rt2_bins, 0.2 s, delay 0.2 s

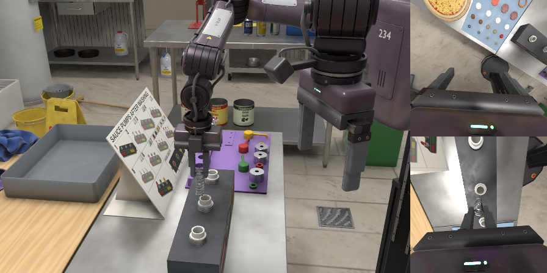R 516 -105 1039, 0 -1 -100, -90 44 0, 21. L 457 344 1297, 0 0 -100, 0 -100 0, 110. Base. Camera 774 817 1601, -26 -86 -44, -96 29 -2

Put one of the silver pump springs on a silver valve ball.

0 140 161 125 128 128 128 229 128 128 128 128 128 128 0 128 128 128
